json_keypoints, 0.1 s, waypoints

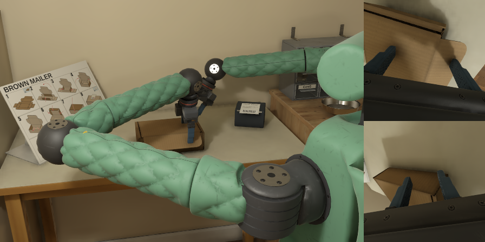R 885 44 74, 5 54 -84, -20 -82 -54, 50. L 733 125 82, 25 -7 -96, -94 23 -26, 106. Camera -534 713 698, 84 -38 -38, -42 -91 -2
{"right": {"points": [879.1, -21.3, 175.0, 892.3, 72.3, 93.2, 878.6, 15.0, 55.4]}, "left": {"points": [702.5, 132.8, 198.0, 673.9, 139.3, 65.7, 792.2, 110.7, 98.8]}}

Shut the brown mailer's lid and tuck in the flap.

{"right": {"points": [873.7, -8.1, 146.1, 882.0, 93.7, 73.9, 868.7, 40.1, 30.8]}, "left": {"points": [697.1, 133.9, 183.7, 686.6, 136.8, 48.6, 799.3, 108.8, 98.2]}}
